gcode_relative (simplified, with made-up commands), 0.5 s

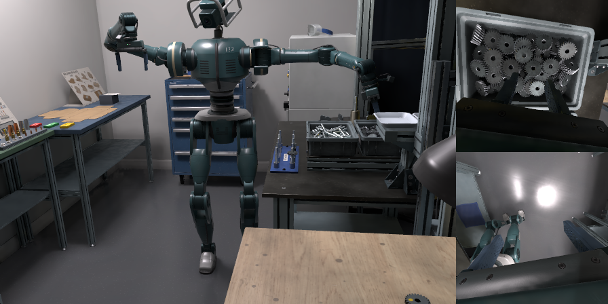R 309 -368 1227, 0 0 -100, 0 -100 0, 110. L 421 700 1007, 13 27 -95, 97 -24 6, 49. Base. Camera 2158 184 1410, -95 -7 -30, -6 100 -4

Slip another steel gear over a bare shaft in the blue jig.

T2 G91 G1 X-23.0 Y-9.8 Z-3.7 A10.0 B3.8 C31.8 S48.6
